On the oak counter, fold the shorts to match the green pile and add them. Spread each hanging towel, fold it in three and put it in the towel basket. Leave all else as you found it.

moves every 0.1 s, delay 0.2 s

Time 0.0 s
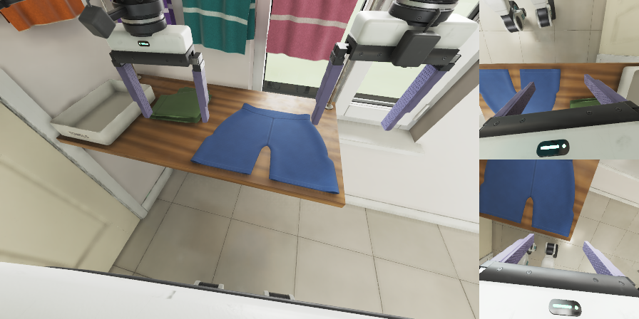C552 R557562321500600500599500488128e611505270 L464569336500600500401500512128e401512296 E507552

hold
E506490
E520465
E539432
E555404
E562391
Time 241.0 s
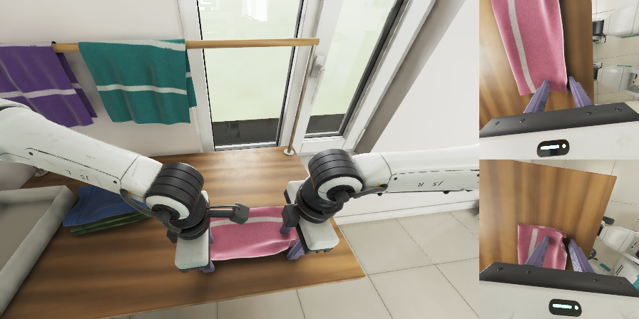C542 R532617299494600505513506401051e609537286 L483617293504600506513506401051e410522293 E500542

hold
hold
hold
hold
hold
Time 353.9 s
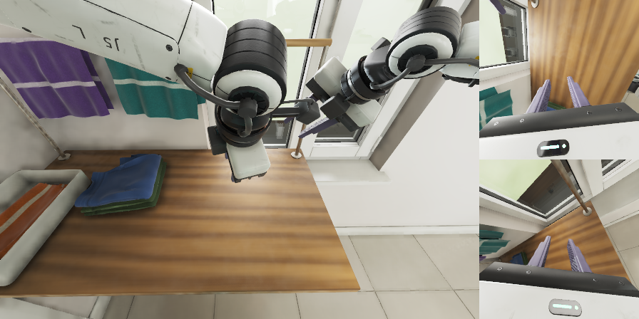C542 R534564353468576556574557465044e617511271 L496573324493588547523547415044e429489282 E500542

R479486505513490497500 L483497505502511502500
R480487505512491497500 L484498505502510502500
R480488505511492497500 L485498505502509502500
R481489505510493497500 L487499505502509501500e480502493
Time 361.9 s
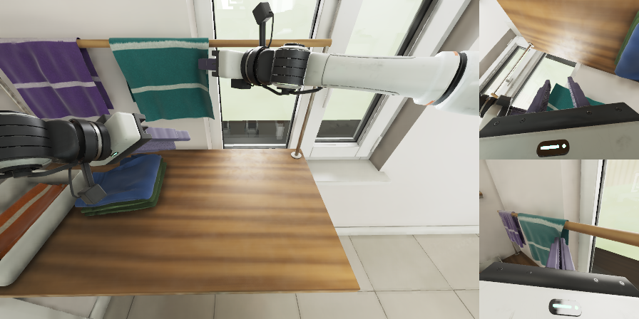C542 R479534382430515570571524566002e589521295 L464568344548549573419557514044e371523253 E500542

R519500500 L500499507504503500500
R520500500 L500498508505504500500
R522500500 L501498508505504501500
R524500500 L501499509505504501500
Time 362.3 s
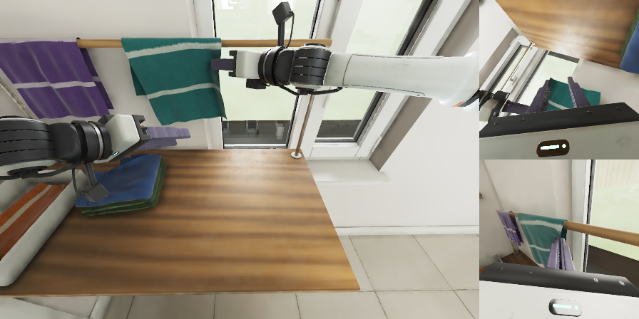C542 R486534382430515570571524566002e595520292 L464568347551544574420556522044e370525253 E500542

R526501500 L502499510506504500500
R527500501 L502498511507504500500e500511504
R527500501 L502498512507504501500e501509505
R526500500 L501498512506504501500e501507505
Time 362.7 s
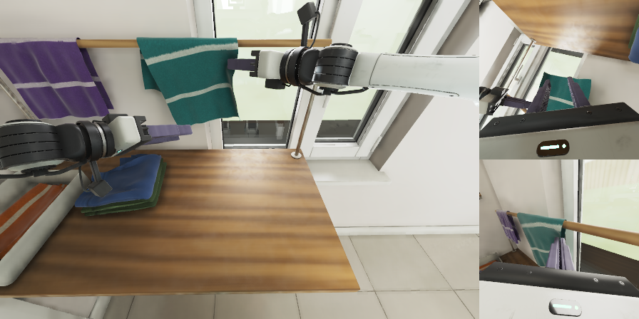C542 R499534382430515570571524566002e603518287 L464567352556537574421552533044e370527254 E500542

R526500500 L502498511506504500500e501507505
R525499501 L502498511506504500500e501508505
R523501501 L502498510505503501500
R521500501 L502498510505503500500
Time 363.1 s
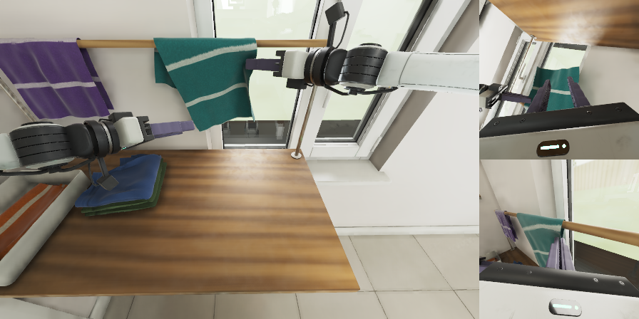C542 R509535382430515570571524566002e609516281 L465567357560532573423548542044e371530257 E500542

R519500500 L503499509505503500500
R519500501 L502499509504502500500
R518500500 L502497510504502500500
R518500500 L503497510504502500500
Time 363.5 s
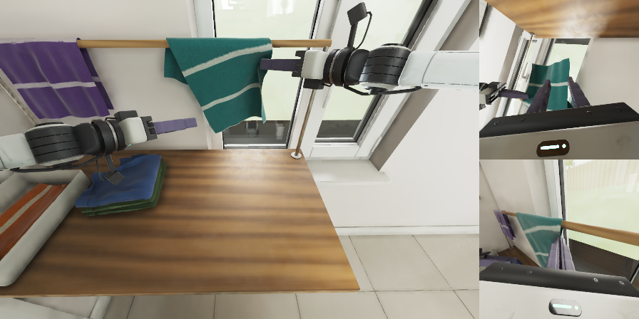C542 R520535382430515570571524566002e612513277 L466566362563527573425545549044e372533259 E500542

R517501501 L503498509504502500500
R516500501 L503498509504502500500
R514500500 L503497508503502500500
R512499500 L502497507503502500500
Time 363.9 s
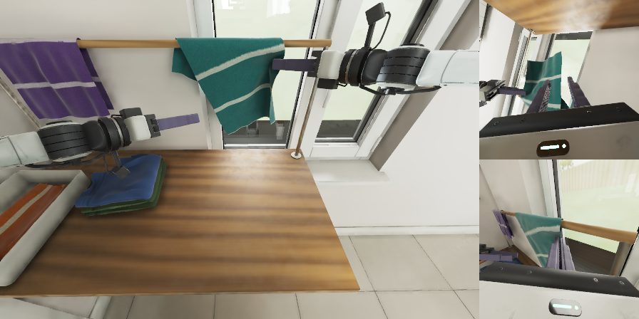C542 R527535382430515570571524566002e615511274 L468565366565522572427541554044e374536262 E500542

R509500500 L502498505
R505500500 L500500503501500500500
R502500500
hold
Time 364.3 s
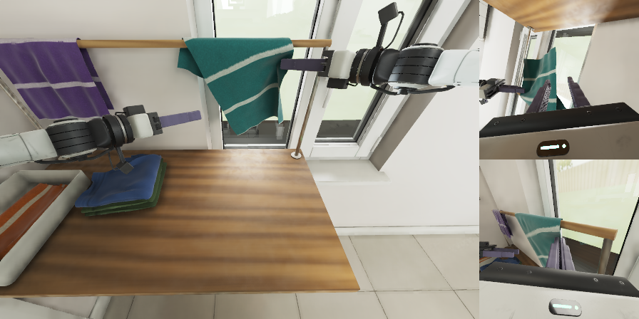C542 R530535382430515570571524566002e616510272 L469564368567521572427540556044e375536264 E500542

hold
hold
hold
hold
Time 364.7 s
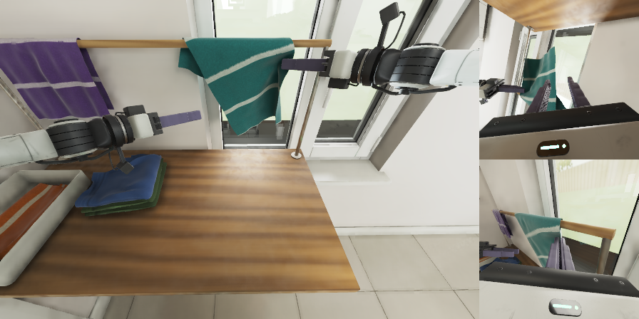C542 R530535382430515570571524566002e616510272 L468564368567521572427540556044e374537264 E500542

hold
hold
hold
hold
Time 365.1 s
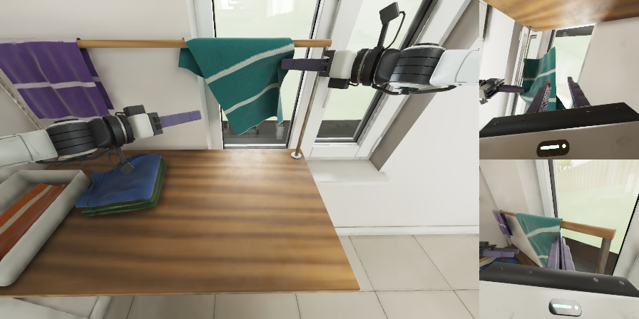C542 R530535382430515570571524566002e616510272 L468564368567521572427540556044e374537264 E500542

L501500501
L506502502500499499500
L512506503499498499500
L521511505498497498500e510529513
L529514507497495496500e515543516
L531518508497494495500e522553516
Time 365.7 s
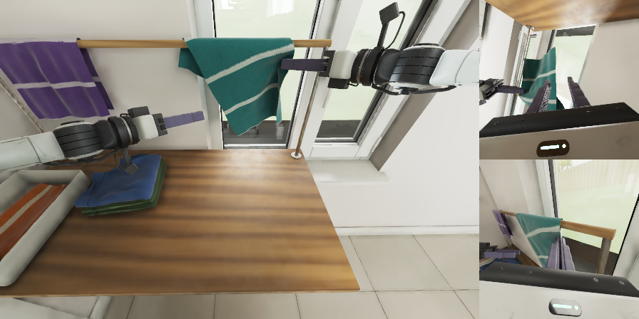C542 R530535382430515570571524566002e616510272 L474567369565520573427542553044e377543268 E500542

L531517509498494495500e527554514
L527518509498494495500e530550511
L524517508498494495500e531547506
L519517507498495496500e530543501
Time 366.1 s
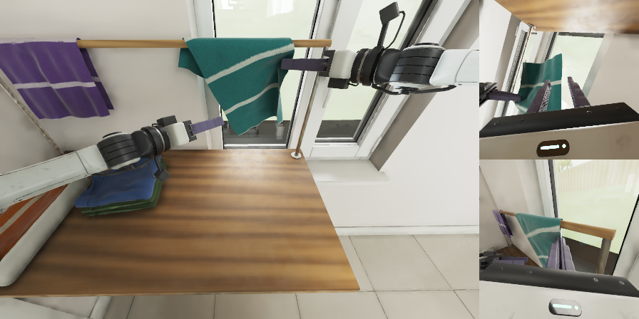C542 R530535382430516570571524566002e616510272 L486574372561520577426549546044e388566274 E500542

L515517508499496496500e529541497
L513516508500496496500e532543492
L511516507500496496500e535542487
L507513505500497497500e529532488
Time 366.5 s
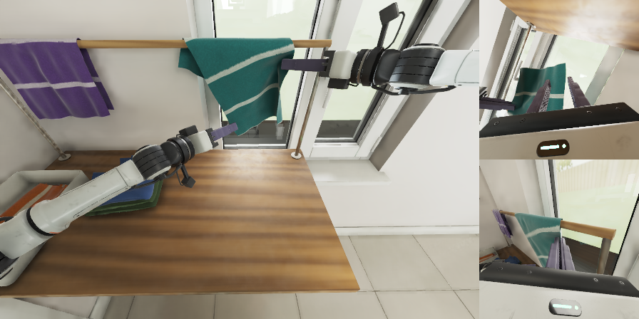C542 R530535382430515570571524566002e616510272 L494581376556518581426555539044e402584273 E500542

L505509504500498498500e521521491
L503504502e512511495
Le504504498
L500500500
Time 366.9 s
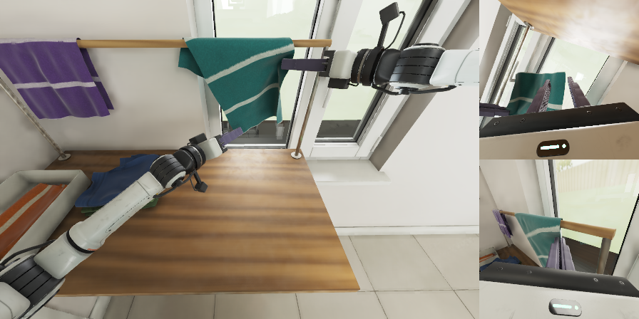C542 R530535382430515570571524566002e616510272 L497587378554516583427558536044e411594269 E500542

L500500500
L500500500
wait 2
L500500501499501500500
L501501503498502500500
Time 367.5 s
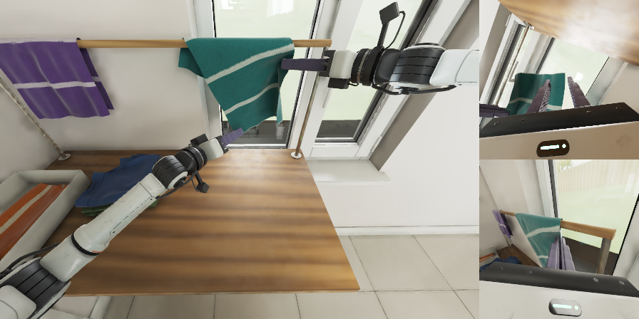C542 R530535382430515570571524566002e616510272 L497587378554516583427558536044e411594269 E500542

L503501505496503501500e497490510
L503501507495505502500e497486513
L503501508496505501500e496484513
L503501508497503501500e496485512
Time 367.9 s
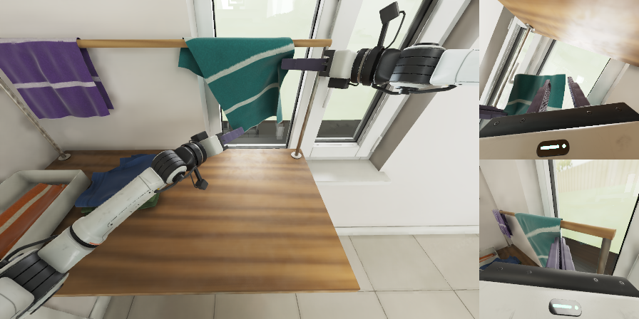C542 R530535382430515570571524566002e616510272 L498587381558522578428559537044e410590273 E500542

L504501507497501501500
L505501507
L506501507
L507502507
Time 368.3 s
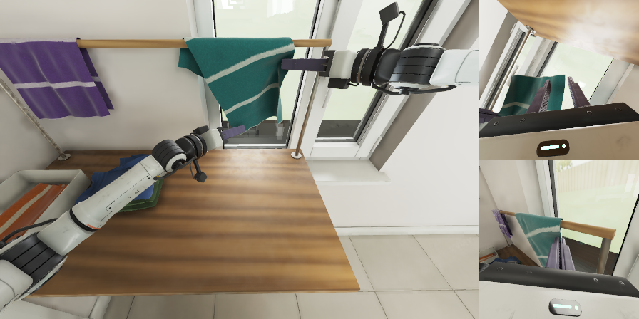C542 R530535382430515570571524566002e616510272 L500588384559524577429560536044e410586278 E500542

L506502506
L504501504
L502500502
hold
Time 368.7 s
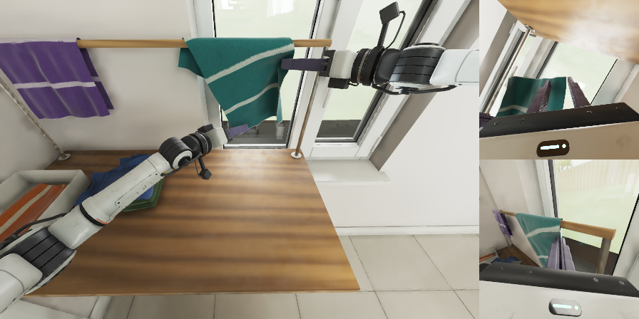C542 R530535382430515570571524566002e616510272 L503588387559524577429560536044e413585280 E500542

hold
hold
L500500500
L500500500500501500492
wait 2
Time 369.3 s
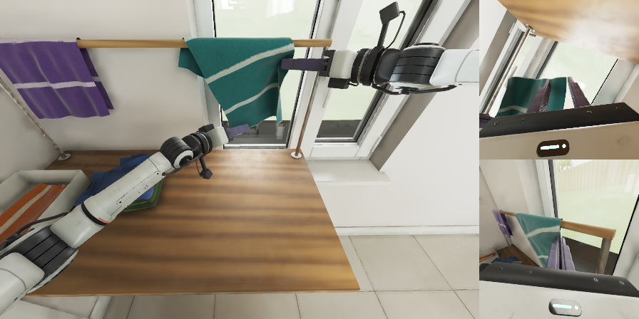C542 R530535382430515570571524566002e616510272 L503588387560524577429560536044e413585280 E500542

hold
L499501500500499500495
hold
L499501501500500500493
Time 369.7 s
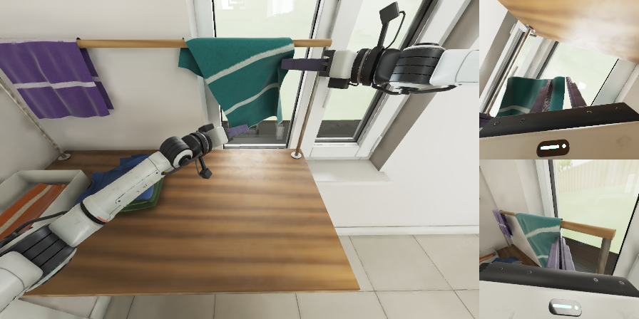C542 R530535382430515570571524566002e616510272 L503588387560524577429560536031e413585280 E500542

L499501501
L498501501500500500495
L498501501
L498501501500500500493
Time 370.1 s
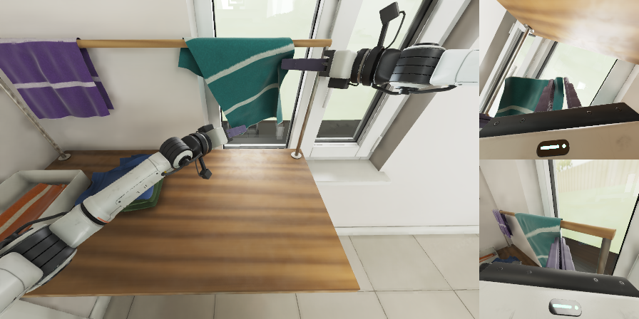C542 R530535382430515570571524566002e616510272 L502589387560524577429560537019e413585280 E500542

L499502501500500500495
L499502501500500500494
L499501500500500500494
L498501501500500500494
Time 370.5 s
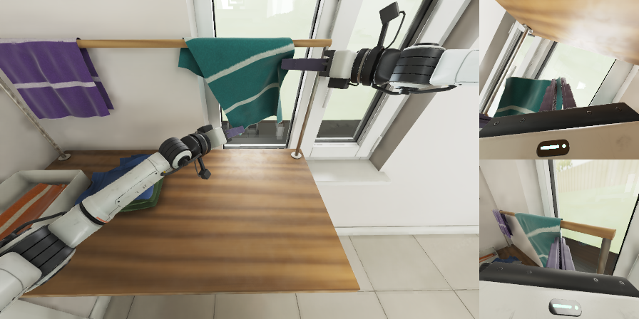C542 R530535382430515570571524566002e616510272 L502589387560524577429560536012e412585280 E500542

L498501501500500500493
L498501501500500500495
L499501500
hold
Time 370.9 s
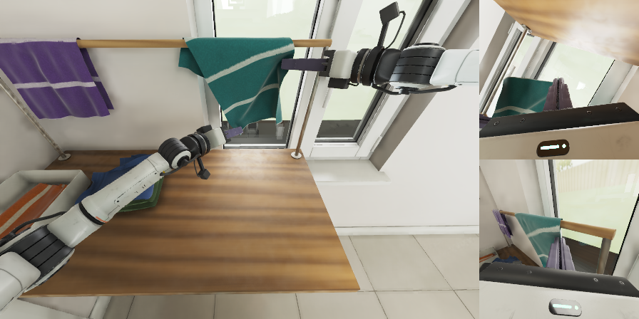C542 R530535382430516570571524566002e616510272 L501590388560524577429560536004e412584280 E500542

hold
hold
hold
hold
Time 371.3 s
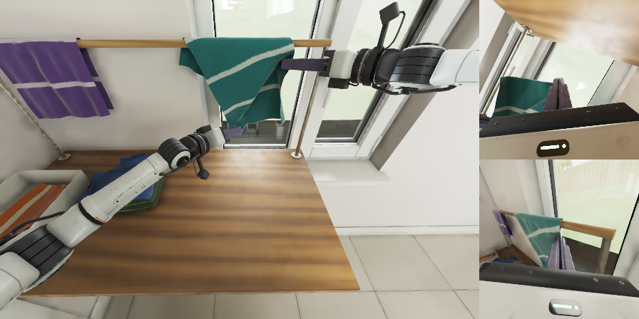C542 R530535382430516570571524566002e616510272 L501590388560524577429560536002e412584280 E500542

hold
hold
L497499497500501501500
L494497494
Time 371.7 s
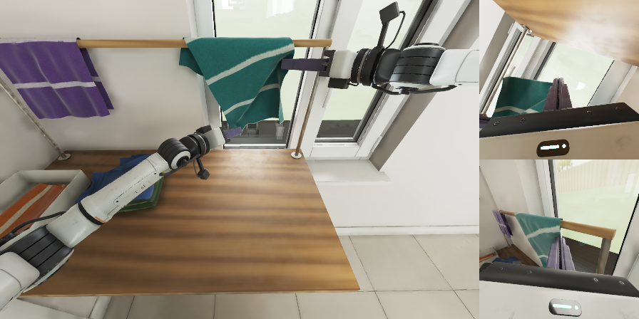C542 R530535382430516570571524566002e616510272 L501590388560524577429560536002e412584280 E500542

L490494490500502502500
L487493487500503503500
L486492486500504503500
L487492486499504503500
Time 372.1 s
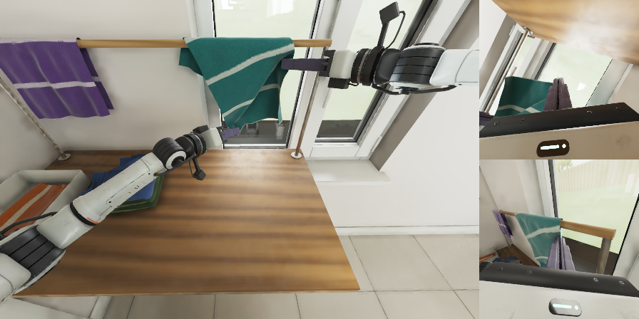C542 R530535382430515570571524566002e616510272 L496588383561526575428558539002e405581278 E500542

L488492486499504502500
L489492486498504502500
L489491486498505501500
L490490486498505501500
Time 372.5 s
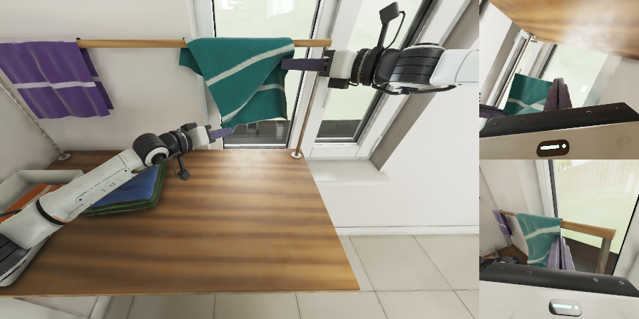C542 R530535382430515570571524566002e616510272 L491585378564529571428556541002e396575276 E500542

L491490487497505501500
L492492488497505501500
L495494491
L496496494499502500500
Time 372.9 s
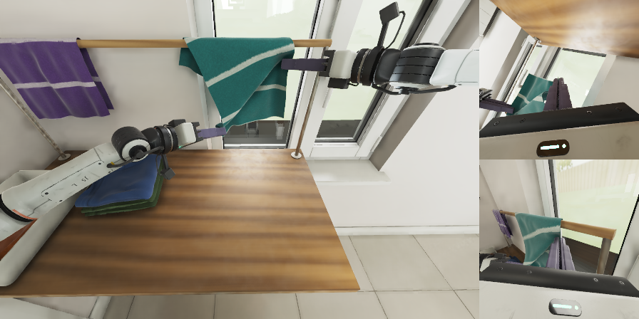C542 R530535382430515570571524566002e616510272 L487580372568533566430556544002e389568274 E500542

hold
hold
hold
hold
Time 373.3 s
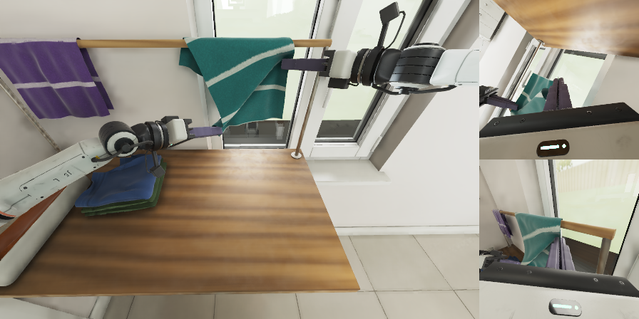C542 R530535382430516570571524566002e616510272 L485579370570534563431557545002e387566273 E500542

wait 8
R501500500500500500510
R501500501500500500514
R501500501
R501501501500500500514
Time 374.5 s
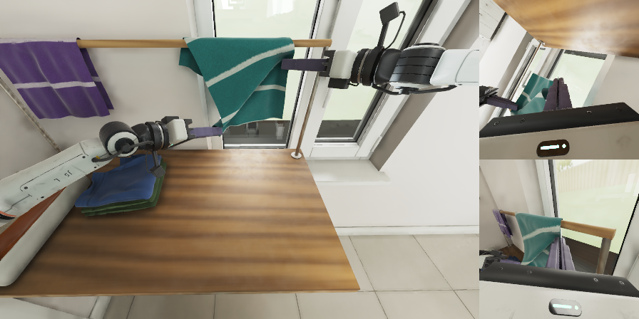C542 R531535383430515570571524566007e616510272 L486579370570534563431557545002e387566273 E500542

R504500499
R506499496500500500505
R507498493
R508499491500500500504
